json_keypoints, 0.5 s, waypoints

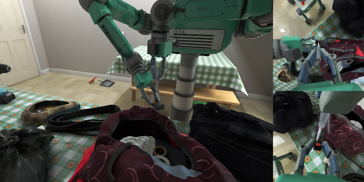R 477 -117 115, 56 60 -57, 73 -68 -1, 24. L 475 -109 223, 0 0 -100, 43 90 0, 11. Base. Camera 1013 -6 421, -85 -30 -43, -33 94 1
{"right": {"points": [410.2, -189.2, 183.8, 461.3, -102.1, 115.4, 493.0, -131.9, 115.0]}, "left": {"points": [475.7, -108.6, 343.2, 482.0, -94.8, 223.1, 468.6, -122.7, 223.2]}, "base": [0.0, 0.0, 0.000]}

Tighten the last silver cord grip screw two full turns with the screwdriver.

{"right": {"points": [403.5, -183.3, 184.4, 469.4, -109.4, 115.9, 482.9, -124.2, 115.8]}, "left": {"points": [475.5, -107.8, 343.1, 469.7, -99.5, 223.1, 481.5, -115.6, 223.1]}, "base": [0.0, -0.1, 0.000]}
